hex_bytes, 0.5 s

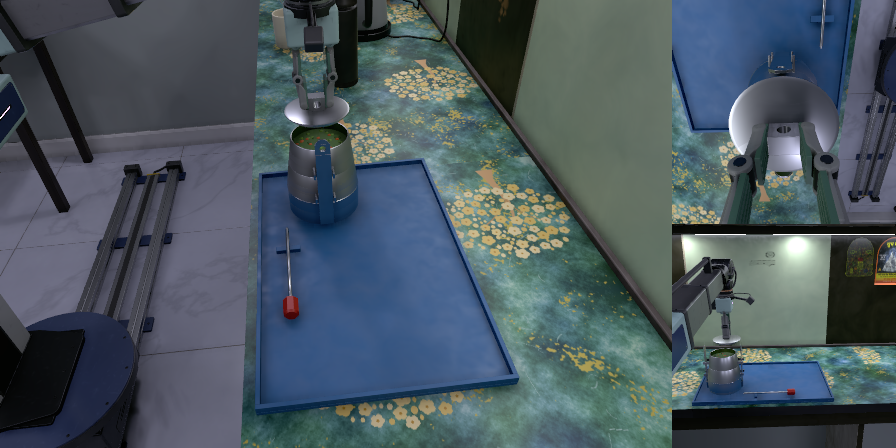R -44 348 698, 0 100 -1, -99 0 -13, 25. Camera 574, -2 66 75, 100 4 0

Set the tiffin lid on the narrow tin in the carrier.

7C37F48DE800815815FFC
